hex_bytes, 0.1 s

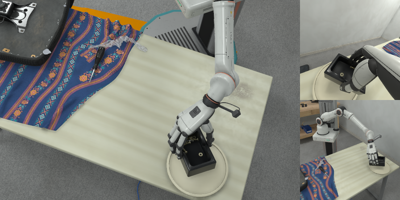R 251 1445 544, 15 91 -38, -93 0 -36, 107, tips 21 5 178, 29 133 179, 6 133 178, -18 132 173, -39 135 152. Camera 1563, 5 89 46, 100 -6 0

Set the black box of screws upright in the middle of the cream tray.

8467B989C80F7FE7E95248008008008008008008008008008008008007FC7E6811
